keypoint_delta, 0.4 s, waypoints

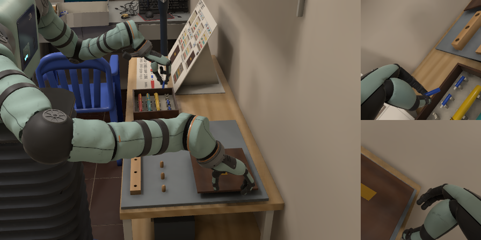R 116 606 767, -1 99 17, 100 2 -5, 49, tips 13 8 105, 20 70 105, 5 71 106. L -58 564 1296, 11 99 -1, -99 11 6, 0, tips 13 -33 105, 14 -47 106, 6 -37 53. Base. Camera 661, 0 48 88, 100 0 0

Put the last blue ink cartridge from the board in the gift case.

R500500499495500501504500502t500500500i500500500m500500500 L517528571478498474478502482t501490496i502511496m500501501 B501501500
